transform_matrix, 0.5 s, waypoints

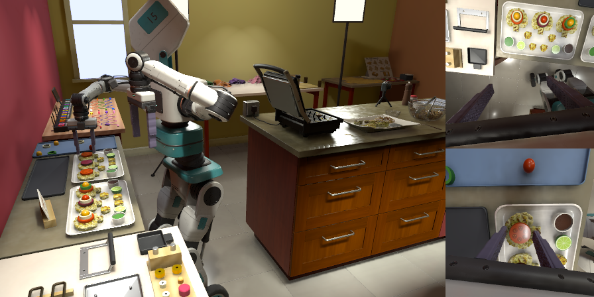R 389 -300 48, 1 0 -100, -91 40 0, 63. L 330 340 277, 0 0 -100, 0 -100 0, 128. Base. Camera 749 1414 648, -54 -77 -34, -82 57 0
right matrix: -0.404 -0.915 0.005 0.389 -0.915 0.404 0.001 -0.300 -0.003 -0.005 -1.000 0.048; gripper: 0.063
left matrix: 1.000 0.001 0.000 0.330 0.001 -1.000 -0.001 0.340 0.000 0.001 -1.000 0.277; gripper: 0.128
base: 0.000 0.000 0.000

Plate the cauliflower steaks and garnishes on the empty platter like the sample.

right matrix: -0.409 -0.913 0.004 0.377 -0.913 0.409 -0.002 -0.391 0.000 -0.004 -1.000 0.076; gripper: 0.055
left matrix: 1.000 0.001 0.000 0.330 0.001 -1.000 0.000 0.339 0.000 0.000 -1.000 0.277
base: -0.001 0.000 0.000
